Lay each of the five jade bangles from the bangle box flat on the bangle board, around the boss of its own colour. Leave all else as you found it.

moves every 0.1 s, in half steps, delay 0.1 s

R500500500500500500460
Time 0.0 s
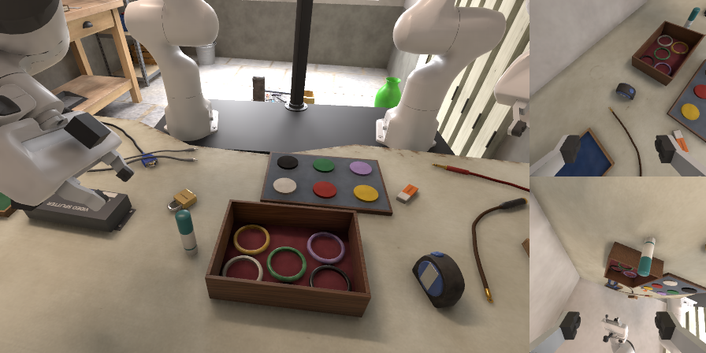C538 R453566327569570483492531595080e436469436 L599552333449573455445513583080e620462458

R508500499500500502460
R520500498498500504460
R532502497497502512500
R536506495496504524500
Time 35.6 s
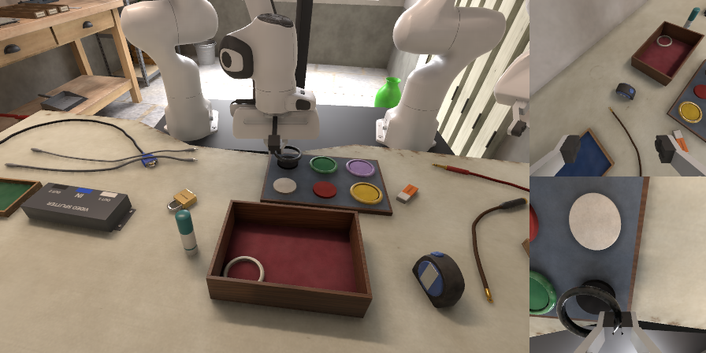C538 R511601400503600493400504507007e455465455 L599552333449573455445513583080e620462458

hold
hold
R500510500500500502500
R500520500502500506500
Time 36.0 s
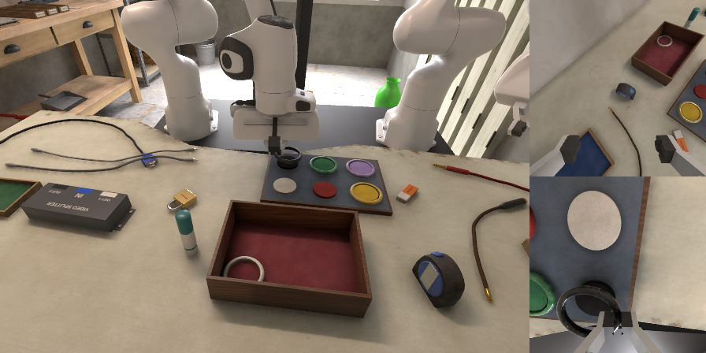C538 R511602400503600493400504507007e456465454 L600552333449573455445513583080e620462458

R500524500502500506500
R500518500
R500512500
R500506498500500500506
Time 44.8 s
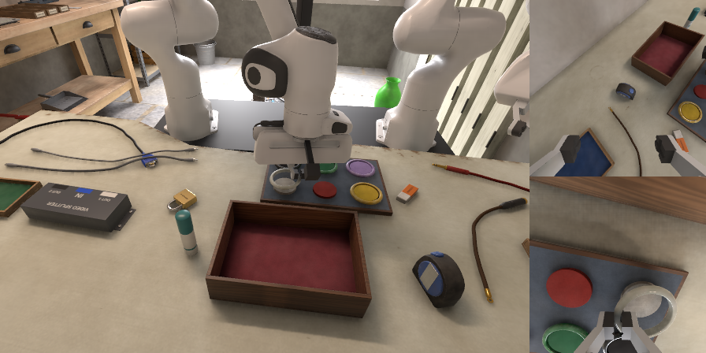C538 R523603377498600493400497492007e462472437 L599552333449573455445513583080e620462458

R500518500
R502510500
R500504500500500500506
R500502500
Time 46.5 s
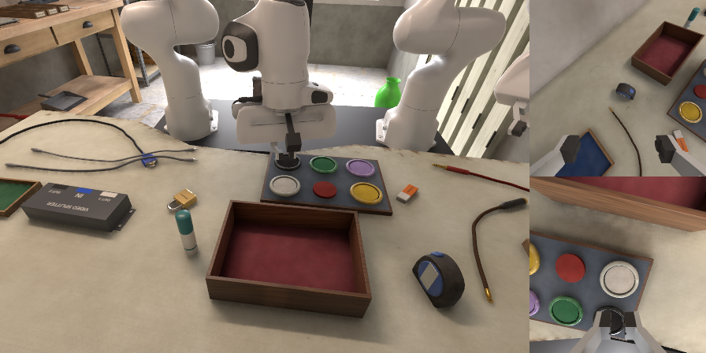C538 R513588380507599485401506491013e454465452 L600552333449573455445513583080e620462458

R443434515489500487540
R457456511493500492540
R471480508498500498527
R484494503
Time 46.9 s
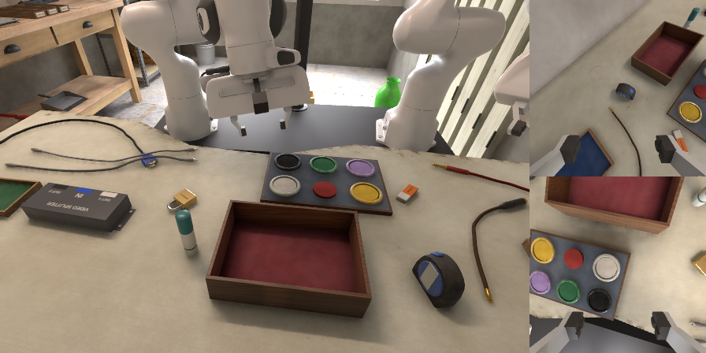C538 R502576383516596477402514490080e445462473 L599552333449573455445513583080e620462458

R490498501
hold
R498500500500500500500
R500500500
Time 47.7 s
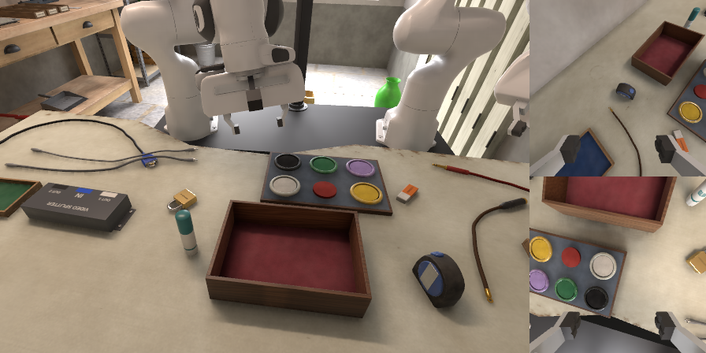C538 R500575383516596477401514490080e443462475 L600552333449573455445513583080e620462458

hold
hold
hold
hold
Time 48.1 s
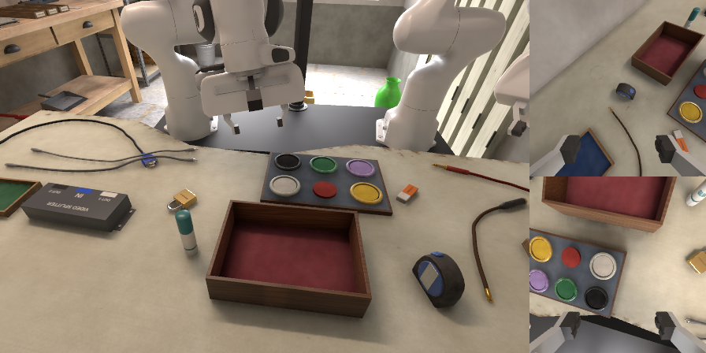C538 R500575383516596477401514490080e443462475 L600552333449573455445513583080e620462458

hold
hold
hold
hold
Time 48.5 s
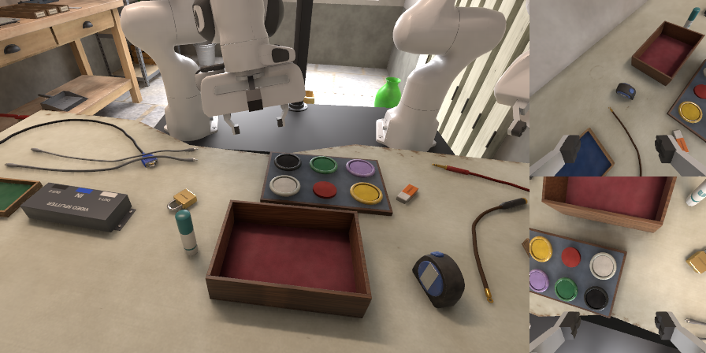C538 R500575383516596477401514490080e443462475 L600552333449573455445513583080e620462458

done
